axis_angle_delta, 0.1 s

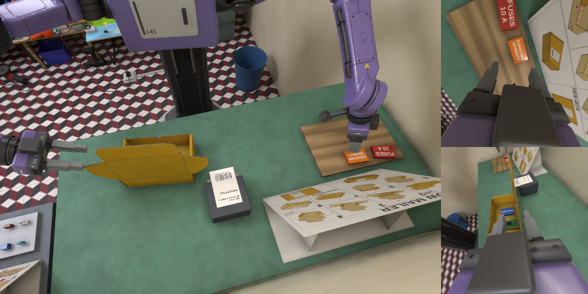R 593 -209 231, -1 91 -42, 100 1 0, 39. L 532 565 118, 7 32 -94, 93 -37 -6, 67. Camera 873 140 779, -46 1 -89, 6 100 -2

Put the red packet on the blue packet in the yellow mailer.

right position: 0.0 0.0 0.0
left position: 0.4 6.6 -0.1; rotation: 0.28 -0.23 0.93 7.2
